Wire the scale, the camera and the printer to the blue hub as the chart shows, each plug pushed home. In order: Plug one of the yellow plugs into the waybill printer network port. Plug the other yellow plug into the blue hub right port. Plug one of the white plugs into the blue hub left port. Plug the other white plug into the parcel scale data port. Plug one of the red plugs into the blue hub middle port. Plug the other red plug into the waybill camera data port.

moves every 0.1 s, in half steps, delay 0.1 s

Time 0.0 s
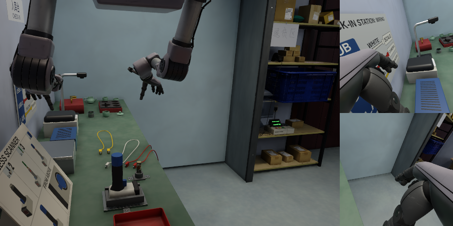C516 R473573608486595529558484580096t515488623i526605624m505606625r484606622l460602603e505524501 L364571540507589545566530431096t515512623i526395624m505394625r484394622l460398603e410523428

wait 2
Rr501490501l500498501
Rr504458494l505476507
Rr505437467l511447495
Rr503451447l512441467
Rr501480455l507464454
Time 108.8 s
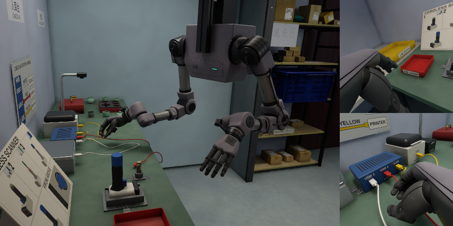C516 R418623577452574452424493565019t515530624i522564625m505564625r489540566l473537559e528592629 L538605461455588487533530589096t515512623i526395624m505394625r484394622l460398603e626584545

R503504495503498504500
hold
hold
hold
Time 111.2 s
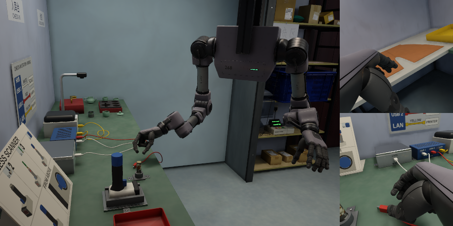C516 R471623532474573437404489527019t515530624i522564625m505564625r489540566l473537559e551592624 L627605475464588470494530595096t515512623i526395624m505394625r484394622l460398603e673584587

R497506494504502499500
R494514487510502498500
R488522476516504497500
R483530470518506497500
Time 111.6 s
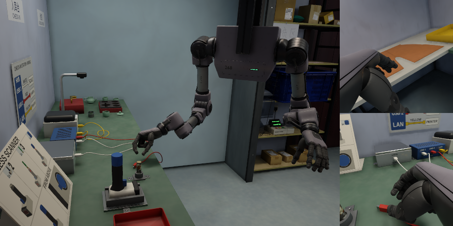C516 R470626530474577441405489528019t515530624i522564625m505564625r489540566l473537559e549593619 L627605475464588470494530595096t515512623i526395624m505394625r484394622l460398603e673584587

R486532474516506497500
R489532482514504498500
R494528487508502499500
R496522490504502499500
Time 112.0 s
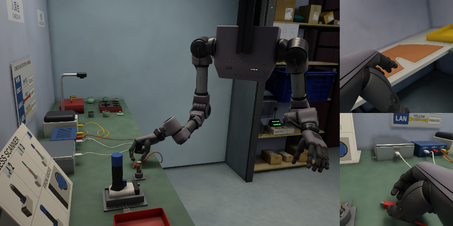C516 R467633526473583451405487530019t515530624i522564625m505564625r489540566l473537559e546594610 L627605475464588470494530595096t515512623i526395624m505394625r484394622l460398603e673584587

R499516496
R500510498
hold
hold
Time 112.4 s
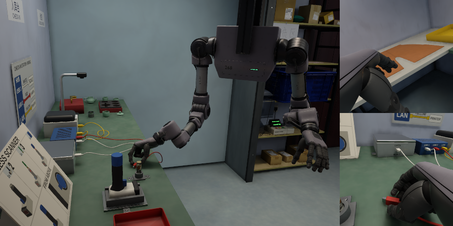C516 R466636525473584452406487531019t515530624i522564625m505564625r489540566l473537559e546594609 L627605475464588470494530595096t515512623i526395624m505394625r484394622l460398603e673584587

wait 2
Rt500501500i500499500m500499500
Rt500504500i500496500m500496500
hold
Rt500504500i500496500m500496500
Rt500503500i500496500m500496500
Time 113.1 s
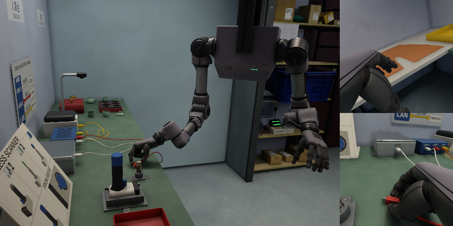C516 R466636525473584452406487531012t515533624i522561625m505561625r489540566l473537559e546594609 L627605475464588470494530595096t515512623i526395624m505394625r484394622l460398603e673584587

Rt500503500i500496500m500496500
Rt500499500i500495500m500495500
Rt501507498i500497499m500497499
Rt502523491i499491496m500491495r500501498l500501498
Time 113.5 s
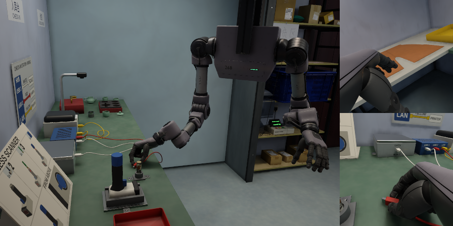C516 R466636525473584452406487531009t515533625i521557626m505557626r489540566l473537559e546594609 L627605475464588470494530595096t515512623i526395624m505394625r484394622l460398603e673584587

Rt505536482i499485492m500486491r500500497l500500497
Rt505537480i499481491m500484490r500500497
R500494500500500498500t504529486i499485493m500487493r500500497l500500498
R500482500497500496500t503524489i499487494m500489494r500500497l500500498
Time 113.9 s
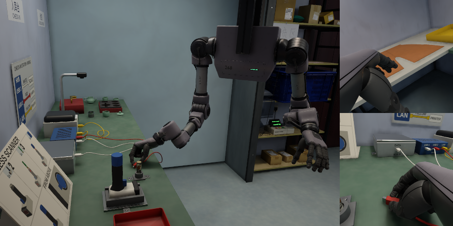C516 R466636525473584452406487531005t515537623i521557625m505557624r489540563l473537556e546594609 L627605475464588470494530595096t515512623i526395624m505394625r484394622l460398603e673584587

R498466500493502493500r500500497l500500498
R496450503490502489500m500488494r500501497l500500498
R497440505485502484500
R499440504483502481500i499486495r500501497l500501498
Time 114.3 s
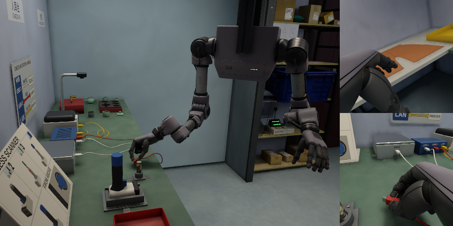C516 R466626525480581446405498532005t515537623i521558625m505557625r488541558l473538554e545594611 L627605475464588470494530595096t515512623i526395624m505394625r484394622l460398603e673584587

R498456502485502484500
R500472500490502489500r500501498l500501498
R500486500
Rr500501499l500501499
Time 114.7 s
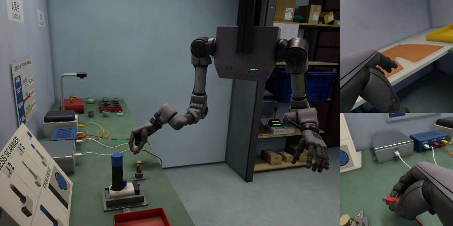C516 R467619525486578440406509533005t515537623i521558625m505557625r488542556l473539552e543594612 L627605475464588470494530595096t515512623i526395624m505394625r484394622l460398603e673584587

hold
hold
hold
hold
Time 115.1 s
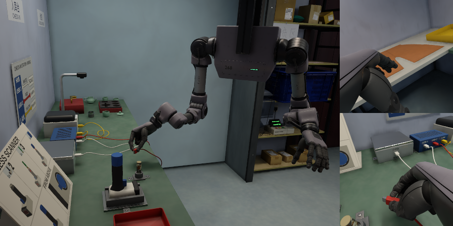C516 R466618525486578440406508533005t515537623i521558625m505557625r488543555l472540551e543594612 L627605475464588470494530595096t515512623i526395624m505394625r484394622l460398603e673584587

R500498502497500494500
R498498502496502487500
R496494503494504479500
R496492503491506471500
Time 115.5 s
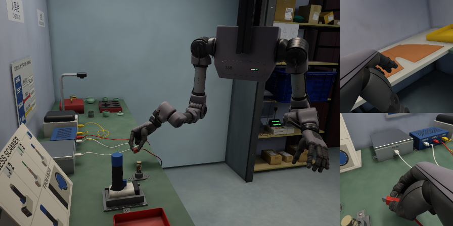C516 R466618526490578438407516534005t515537623i521558625m505557625r488543555l472540551e539594613 L627605475464588470494530595096t515512623i526395624m505394625r484394622l460398603e673584587

R496492503488506467500t504526488i499485493m500487493l500501500
R497492505490506465500t504529486i499483492m500485492
R499492504490506465500t505532483i498481491m500484491
R498494502490506465500t505534482i498480491m500483491
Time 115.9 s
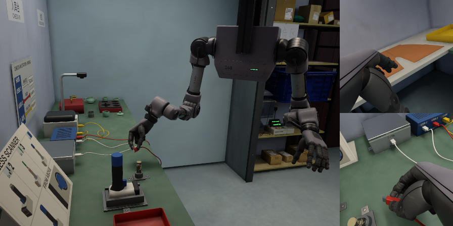C516 R467616526506573432416540536005t515538623i521557625m505557624r488543555l472540551e527592617 L627605475464588470494530595096t515512623i526395624m505394625r484394622l460398603e673584587

R497498505490506465500
R497500505490504465500
R497502505490504467500
R499504504490506465500
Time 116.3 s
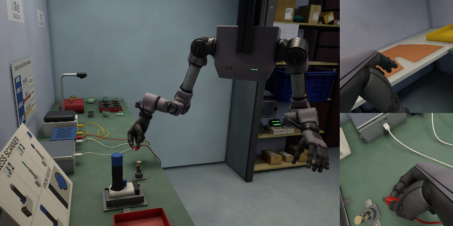C516 R467616526520564426431563535005t515538623i521557625m505557624r488543555l472540551e513587624 L627605475464588470494530595096t515512623i526395624m505394625r484394622l460398603e673584587

R499504504490506465500
R497506505490506467500
R497510505488506465500
R499512504488506465500
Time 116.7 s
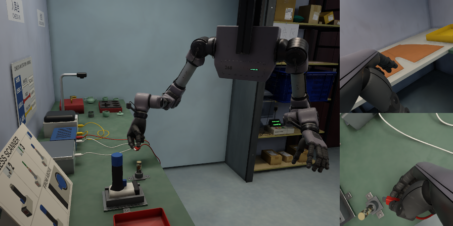C516 R467616527531551420451581533005t515538623i521557625m505557624r488543555l472540551e501579632 L627605475464588470494530595096t515512623i526395624m505394625r484394622l460398603e673584587

R499512506490506467500
R499514504490506467500
R499516504488506465500
R499516504488506465500
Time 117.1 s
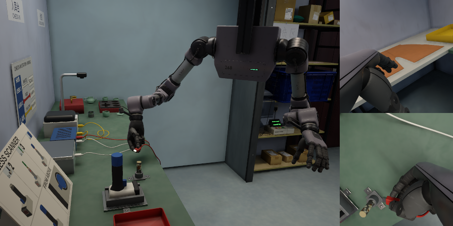C516 R467619527538535415475593527005t515538623i521557625m505557624r488543555l472540551e493573636 L627605475464588470494530595096t515512623i526395624m505394625r484394622l460398603e673584587

R499516504491504469500
R498516502491504473500
R498510502493504481500t505531484i499482492m500484491
R498506502496502487500t504524490i499486494m500488494l500500499
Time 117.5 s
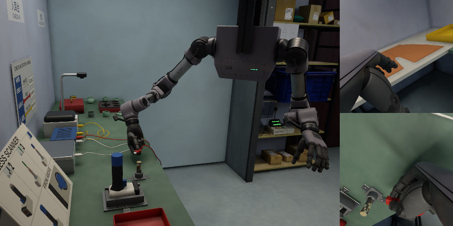C516 R467621528541519411499598520005t515538623i521557625m505557624r488543555l472540551e490570636 L627605475464588470494530595096t515512623i526395624m505394625r484394622l460398603e673584587

hold
hold
hold
hold
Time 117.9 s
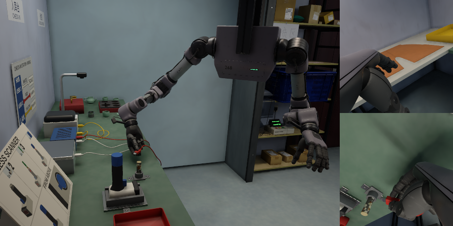C516 R467622528541517410502598519005t515537624i521557625m505557624r488543555l472540550e489570636 L627605475464588470494530595096t515512623i526395624m505394625r484394622l460398603e673584587

B501497497
B502491490
R498500500 B504481479
B506470468
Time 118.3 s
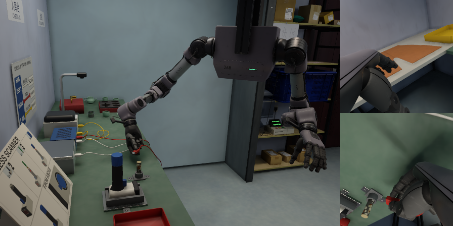C516 R462622533538517409502598519005t515537624i521557625m505557624r488543555l472540550e487570640 L620605474463588471497530595096t515512623i526395624m505394625r484394622l460398603e669584586

B508460458
B509452448
B509446441
B509441435
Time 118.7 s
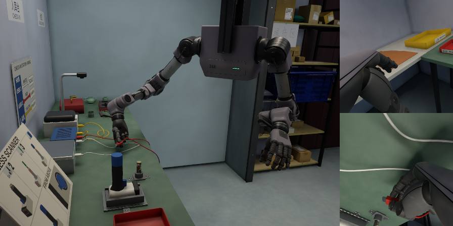C516 R435622559524517405505598519005t515537624i521557625m505557624r488543555l472540550e476570662 L582605478459588477511530595096t515512623i526395624m505394625r484394622l460398603e648584581

B510436430
B510435430
B510433428
Rl500500501 B510435430
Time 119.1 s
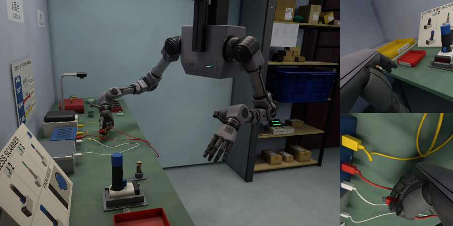C516 R403622604503517402509598517005t515537624i521557625m505557624r488543555l472540550e466570695 L530605493455588486531530590096t515512623i526395624m505394625r484394622l460398603e617584579

B510437431
Rt503526488i499486495m500487494 B510441435
B509447442
B508454450
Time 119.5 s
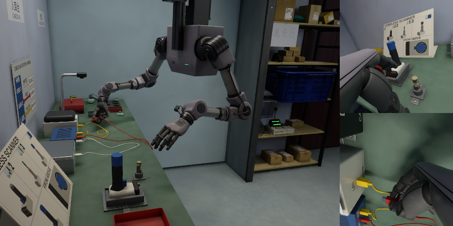C516 R384622651484517403512598515005t515537624i521557625m505557625r488543555l472540551e464570727 L486605517453588495548530582096t515512623i526395624m505394625r484394622l460398603e588584584

B507462459
B506471468
B504480479
B502490490
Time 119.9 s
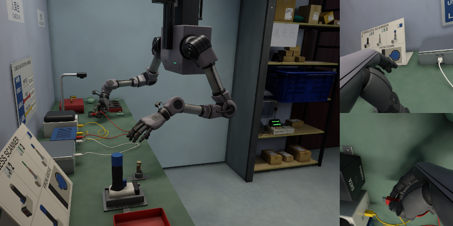C516 R378622676474517405514598514005t515537623i521557625m505557625r488543555l472540551e465570744 L466606532453588500556530577096t515512623i526395624m505394625r484394622l460398603e574584588

hold
hold
hold
hold
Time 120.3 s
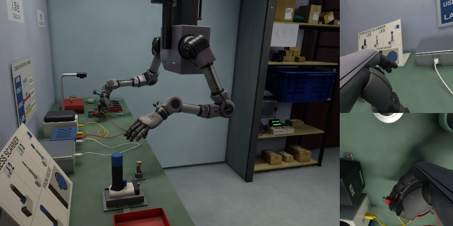C516 R378622676474517405514598514005t515537623i521557625m505557625r488543555l472540551e465570744 L466605532453588500557530577096t515512623i526395624m505394625r484394622l460398603e574584588

hold
hold
R494506499
R485512496
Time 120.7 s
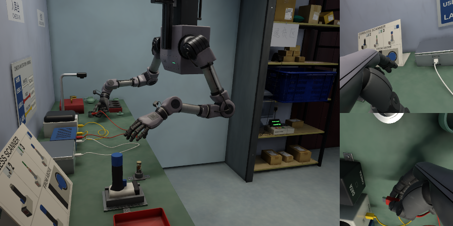C516 R378622676474517405514598514005t515537623i521557625m505557625r488543555l472540551e465570743 L466605532453588500557530577096t515512623i526395624m505394625r484394622l460398603e574584588

R477520494
R474524492
R479520493
R485512496
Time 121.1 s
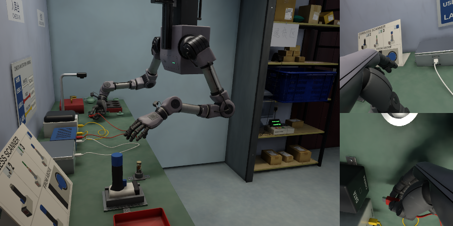C516 R373627675474517405514598514005t515537623i521557625m505557625r488543555l472540551e461575736 L466605532453588500557530577096t515512623i526395624m505394625r484394622l460398603e574584588

R494506499
hold
hold
hold
R489502496
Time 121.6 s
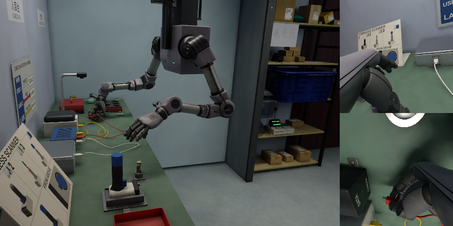C516 R372628674474517405514598514005t515537623i521557625m505557625r488543555l472540551e461576735 L466605532453588500557530577096t515512623i526395624m505394625r484394622l460398603e574584588

R474506492498500500500
R462508488
R457510487496500503500
R464508490t504528487i499485494m500486493
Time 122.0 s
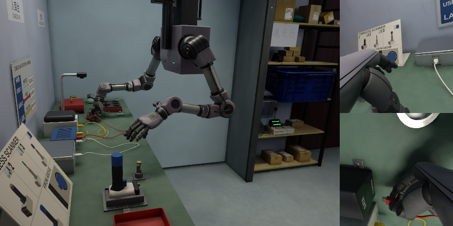C516 R365629672474515405513598512005t515537623i521557625m505557625r488543555l472540551e455578728 L466605532453588500557530577096t515512623i526395624m505394625r484394622l460398603e574584588

R472504492t504526488m500487493
R483500495
R489500496
R491500497i499486494m500487494
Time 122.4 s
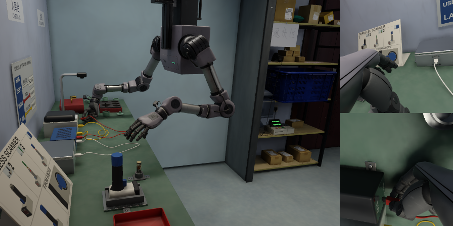C516 R361630671474514405513599511005t515537624i521557625m505557625r488543555l472540551e451578724 L466605532453588500557530577096t515512623i526395624m505394625r484394622l460398603e574584588

R493498497
R491496495t504530486i499484494m500485493
R489496494500500500500t505533483i499482492m500483491
R489496494t506536480i498480491m500482490
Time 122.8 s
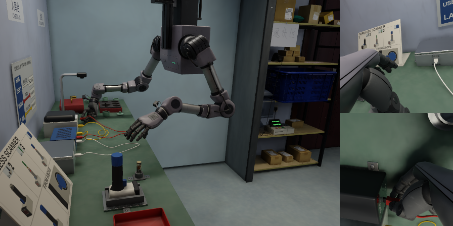C516 R360630671474515405513598512005t514537623i521557625m505557625r488543555l472540551e450578722 L466606533453588500557530577096t515512623i526395624m505394625r484394622l460398603e574584588

hold
hold
R490494491502500502500
R488494492507500503500
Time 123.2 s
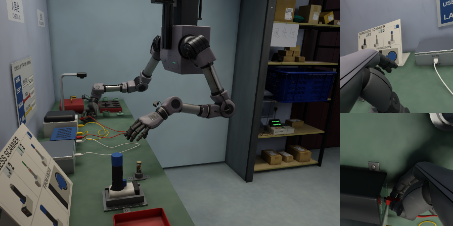C516 R359630671474515405513598512004t514538623i521557625m505557625r488543555l472540551e450578722 L466606533453588500557530577096t515512623i526395624m505394625r484394622l460398603e574584588

R486494490507500503500
R484492488
R480492487
R477492486496502503500
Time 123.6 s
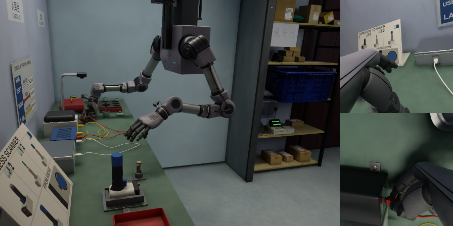C516 R359629671475519405513598516004t513538623i521557625m505558625r488543555l472540551e449578721 L466606533453588500557530577096t515512623i526395624m505394625r484394622l460398603e574584588

R475490484
R473488482496500503500t509535482m500480489
hold
Rt507534481m500480489
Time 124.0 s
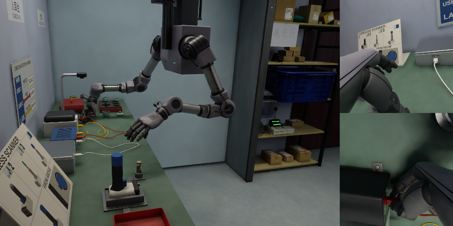C516 R357630670475518405513598515004t513539623i521558625m505559625r488543555l472540551e447578720 L467606533453588500557530577096t515512623i526395624m505394625r484394622l460398603e574584588

hold
hold
R486492488
R493496493501502504500
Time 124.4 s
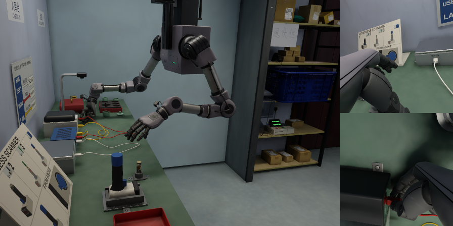C516 R357630670475518405513598515004t512539623i521558625m505559625r488543555l472540551e447578720 L467606533453588500557530577096t515512623i526395624m505394625r484394622l460398603e574584588

R500500498
R504502501
R504502501
Rt507532484i498481492m500482491
